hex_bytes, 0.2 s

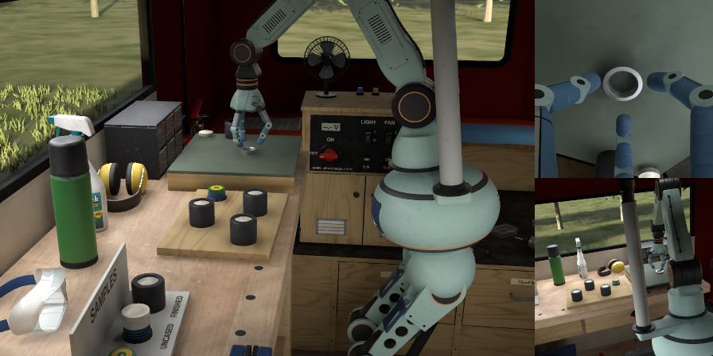R -55 508 1788, 1 100 0, -99 1 11, 54, tips 0 -35 146, 30 17 147, -30 17 147. Base. Camera 609, 0 33 94, 100 0 0

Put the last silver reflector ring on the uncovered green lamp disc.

7FE7F982B8008008009F3800800800800800800800800800800800800
